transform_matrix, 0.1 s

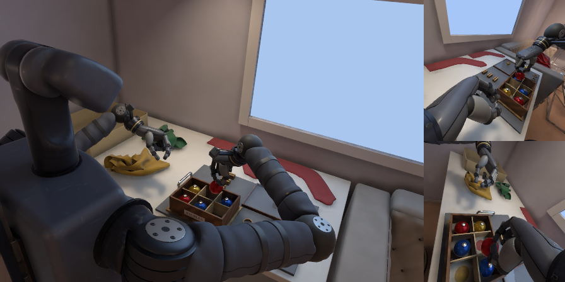R 535 -29 907, -13 7 -99, 50 86 0, 1, tips 18 35 106, 19 57 108, 7 44 67, -10 42 59, -21 40 54. L 506 201 929, -36 -65 -67, -88 48 1, 13, tips 15 -33 124, 24 -61 125, 7 -61 125, -10 -40 66, -21 -39 60. Base. Camera -157 -460 1522, 73 49 -49, 58 -81 6
right matrix: -0.854 0.505 -0.126 0.535 0.499 0.863 0.072 -0.029 0.145 -0.001 -0.989 0.907; gripper: 0.001; thumb: 0.018 0.035 0.106; index: 0.019 0.057 0.108; middle: 0.007 0.044 0.067; ring: -0.010 0.042 0.059; little: -0.021 0.040 0.054
left matrix: -0.313 -0.880 -0.358 0.506 -0.590 0.476 -0.653 0.201 0.745 0.007 -0.668 0.929; gripper: 0.013; thumb: 0.015 -0.033 0.124; index: 0.024 -0.061 0.125; middle: 0.007 -0.061 0.125; ring: -0.010 -0.040 0.066; little: -0.021 -0.039 0.060
base: 0.000 0.000 0.000

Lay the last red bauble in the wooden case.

right matrix: -0.854 0.506 -0.121 0.540 0.500 0.863 0.074 -0.003 0.142 0.003 -0.990 0.905; thumb: 0.018 0.039 0.104; index: 0.019 0.053 0.106; middle: 0.007 0.044 0.065; ring: -0.011 0.042 0.058; little: -0.021 0.041 0.053
left matrix: -0.313 -0.880 -0.358 0.506 -0.589 0.476 -0.653 0.201 0.745 0.007 -0.667 0.929; little: -0.022 -0.039 0.059
